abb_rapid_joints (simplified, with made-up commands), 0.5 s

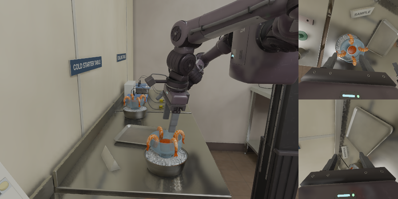R joints 42 57 -82 134 -1 -57 -20, 439 -51 179, 71 33 -62, -55 -27 -79, 70. L joints 116 66 -124 123 -64 3 -22, 421 236 196, 13 -18 -98, 22 -96 20, 70. Torso joints 891. Base. Camera 453 862 435, 6 -97 -25, -100 -6 2
T_ROB_R: MoveAbsJ [42.1,56.8,-82.3,133.6,-1.1,-56.9,-20.0], v10, fine, tool0;
T_ROB_R: g_MoveTo 70.2;
T_ROB_L: MoveAbsJ [116.3,66.3,-124.3,123.2,-63.5,3.1,-21.9], v10, fine, tool0;
T_ROB_L: g_MoveTo 69.9;
Set_torso [891.2];
Set_base [0.0,0.0,0.0];

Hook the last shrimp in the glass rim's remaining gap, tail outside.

T_ROB_R: MoveAbsJ [42.1,56.8,-82.1,133.5,-1.5,-57.0,-19.8], v10, fine, tool0;
T_ROB_L: MoveAbsJ [118.7,89.6,-119.8,128.2,-65.0,-8.3,-50.3], v200, fine, tool0;
